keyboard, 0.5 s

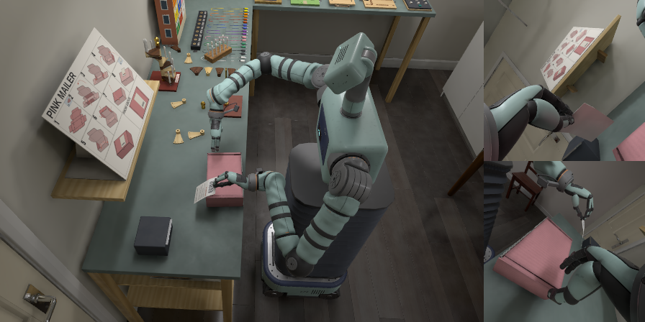R -75 1069 953, 0 100 -1, -15 -1 -99, 40, tips 13 13 104, 18 65 105, 3 66 105. L -65 1027 720, -79 61 -2, 61 80 1, 0, tips 13 -35 104, 17 -43 105, 3 -44 105. Base. Camera 2042, 2 78 63, 100 -2 0

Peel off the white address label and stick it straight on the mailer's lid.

R> w1 L> d25 r10 w110 q1 l1
